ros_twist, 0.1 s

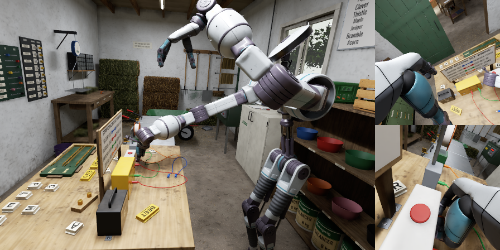R 861 -223 35, 21 -6 -98, -25 -97 0, 0, tips 21 41 133, 28 65 137, 9 55 79. L 695 139 656, 0 0 -100, -100 0 0, 119, tips 21 14 152, 30 -130 154, 6 -130 154. Base. Camera 867 1074 643, -23 -94 -26, -97 23 6

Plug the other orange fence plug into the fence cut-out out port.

right_twist: {linear: {x: -0.022, y: 0.002, z: 0.000}, angular: {x: 0.00, y: -0.02, z: 0.27}}
right_gripper: {position: 0.000}
right_thumb: {thumb_x: 0.000, thumb_y: 0.000, thumb_z: 0.000}
right_index: {index_x: 0.000, index_y: 0.000, index_z: 0.000}
right_middle: {middle_x: 0.000, middle_y: 0.000, middle_z: 0.000}
left_twist: {linear: {x: 0.000, y: 0.000, z: 0.000}, angular: {x: 0.00, y: 0.00, z: 0.00}}
left_gripper: {position: 0.119}
left_thumb: {thumb_x: 0.000, thumb_y: 0.000, thumb_z: 0.000}
left_index: {index_x: 0.000, index_y: 0.000, index_z: 0.000}
left_middle: {middle_x: 0.000, middle_y: 0.000, middle_z: 0.000}
cmd_vel: {linear: {x: 0.000, y: 0.000}, angular: {z: 0.00}}
